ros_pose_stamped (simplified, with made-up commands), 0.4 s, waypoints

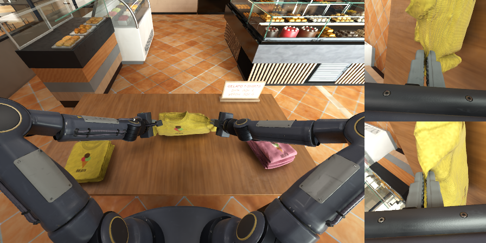R 561 -162 1009, 71 35 -61, -68 15 -72, 4. L 551 146 1014, 73 -22 -65, -68 -10 -72, 4. Base. Head 0 49. Camera 51 0 1592, 66 0 -75, 0 -100 0
right_pose: {position: {x: 0.5613, y: -0.1624, z: 1.0086}, orientation: {x: -0.634, y: 0.633, z: -0.144, w: 0.420}}
right_gripper: {position: 0.0038}
left_pose: {position: {x: 0.5512, y: 0.1457, z: 1.0140}, orientation: {x: -0.645, y: 0.640, z: -0.368, w: 0.196}}
left_gripper: {position: 0.0035}
base: {forward: 0.0000, left: 0.0000, turn_left: 0.000}
head: {pan: 0.000, tilt: 0.850}

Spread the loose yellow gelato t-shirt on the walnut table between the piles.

right_pose: {position: {x: 0.4960, y: -0.1625, z: 0.9511}, orientation: {x: -0.656, y: 0.650, z: -0.097, w: 0.372}}
right_gripper: {position: 0.0035}
left_pose: {position: {x: 0.4838, y: 0.1456, z: 0.9550}, orientation: {x: -0.665, y: 0.659, z: -0.320, w: 0.147}}
left_gripper: {position: 0.0000}
base: {forward: 0.0000, left: -0.0001, turn_left: 0.000}
head: {pan: 0.002, tilt: 0.850}
